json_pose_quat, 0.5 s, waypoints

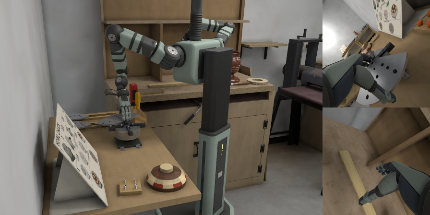R 416 -343 326, 0 -2 -100, 99 -17 1, 81, tips 13 -10 103, 18 89 104, 3 90 105, -11 90 102. L 191 429 109, -8 10 -99, 86 -50 -12, 81, tips 14 19 98, 19 -98 99, 4 -98 101, -10 -93 100. Base. Camera -915 1402 654, 62 -72 -32, -75 -66 1
{"right": {"position": [0.416, -0.343, 0.326], "rotation": [0.007, 0.764, 0.645, -0.004], "gripper": 0.081, "thumb": [0.013, -0.010, 0.103], "index": [0.018, 0.089, 0.104], "middle": [0.003, 0.090, 0.105], "ring": [-0.011, 0.090, 0.102]}, "left": {"position": [0.191, 0.429, 0.109], "rotation": [0.064, -0.866, -0.496, 0.011], "gripper": 0.081, "thumb": [0.014, 0.019, 0.098], "index": [0.019, -0.098, 0.099], "middle": [0.004, -0.098, 0.101], "ring": [-0.010, -0.093, 0.100]}, "base": [0.000, 0.000, 0.000]}

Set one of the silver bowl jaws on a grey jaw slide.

{"right": {"rotation": [0.008, 0.764, 0.645, -0.003]}, "left": {"position": [0.190, 0.429, 0.112], "thumb": [0.010, 0.012, 0.100], "index": [0.018, -0.079, 0.105], "middle": [0.003, -0.086, 0.104], "ring": [-0.008, -0.087, 0.102]}}
